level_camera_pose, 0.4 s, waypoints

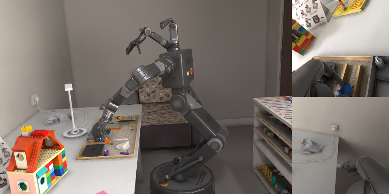R -122 218 2477, -12 91 -40, -96 0 29, 96, tips 15 -12 123, 21 106 124, 4 106 125, -13 107 122, -28 104 102. L -332 662 1651, 0 100 0, 75 0 66, 1, tips 15 -36 124, 17 -61 125, 6 -44 70, -10 -40 62, -21 -39 56. Base. Camera 696, -2 24 97, 100 7 0
R469554869488591460404500529096t500500500i500500500m500500500r500500500l500500500 L417665663500600500575500566001t500500500i500500500m500500500r500500500l500500500 B500500500

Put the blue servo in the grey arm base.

R469554869488591461404500529096 L417660663500600500575500566000t502473487i503526488m500500495r500499496l500500497 B500500501
